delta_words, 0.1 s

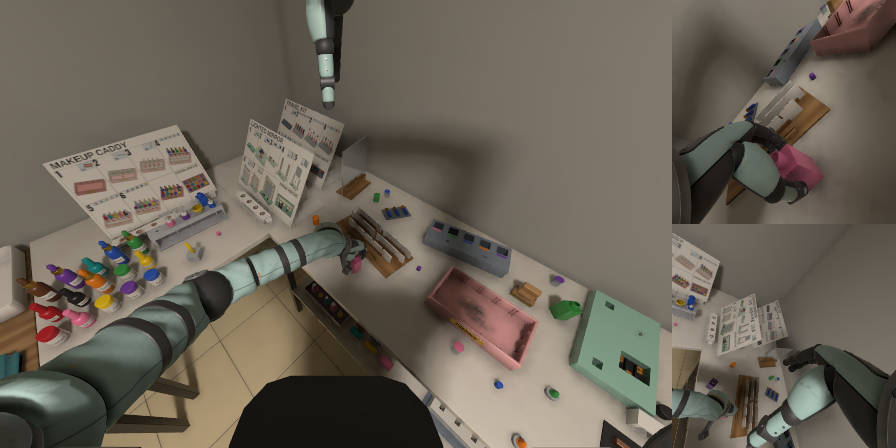R -8 86 311, 0 100 0, 0 0 100, 81, tips 13 -10 103, 20 89 104, 5 90 105. L 62 624 411, 0 100 0, -77 0 -64, 41, tips 13 -13 105, 20 -66 105, 5 -67 105. Base. Head 0 45. Camera 672, 0 74 68, 100 0 0

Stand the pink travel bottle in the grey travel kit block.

Rt500500500i500500500m500500500 L right 0 tipaway 0 close 7t500496500i500505500m500504500 B500500500
